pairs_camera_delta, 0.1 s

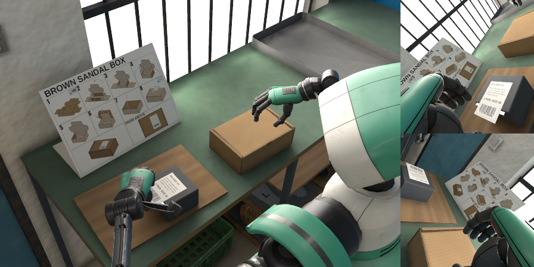R 205 -41 1311, -35 67 66, -94 -30 -19, 50, tips 15 14 124, 21 79 125, 4 79 125, -13 80 122, -27 82 109. L -135 157 1098, 0 46 89, -6 89 -46, 50, tips 15 -14 124, 21 -79 126, 4 -80 125, -13 -80 121, -27 -82 109. Base. Camera 1867, 1 -73 -69

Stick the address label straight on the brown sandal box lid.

R: position x=-3 y=+2 z=-6 rotation rx=+0.4 ry=+0.1 rz=-0.1 grip=+1 thumb thumb_x=+0 thumb_y=+0 thumb_z=+0 index index_x=+0 index_y=+0 index_z=+0 middle middle_x=+0 middle_y=-1 middle_z=+0 ring ring_x=+0 ring_y=+0 ring_z=+0 little little_x=+0 little_y=+0 little_z=+0 | L: position x=-3 y=+4 z=-4 rotation rx=+0.4 ry=+0.1 rz=-0.1 grip=+1 thumb thumb_x=+0 thumb_y=+0 thumb_z=+0 index index_x=+0 index_y=+0 index_z=+0 middle middle_x=+0 middle_y=+0 middle_z=+0 ring ring_x=+0 ring_y=+0 ring_z=+0 | base forward=-11 left=+30 turn_left=+0.0
